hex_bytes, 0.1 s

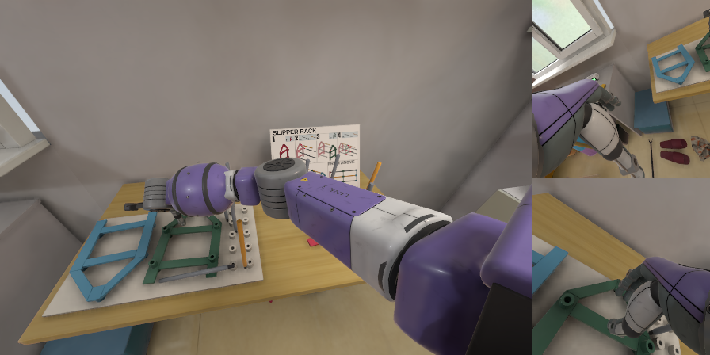R -274 497 428, -2 100 1, -9 -1 100, 38, tips 15 20 124, 24 74 125, 6 73 125, -10 40 66. L -505 225 -153, 0 100 0, 56 0 -83, 96, tips 15 12 123, 21 -106 124, 4 -106 125, -13 -107 122. Base. Head -34 38. Camera 591, 0 62 79, 100 0 0

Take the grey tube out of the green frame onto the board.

80080080080080080098A7FF7F780C80080C80D8007EE801800800800800800800800800800000800800800800800800800800800800800800800800800800800
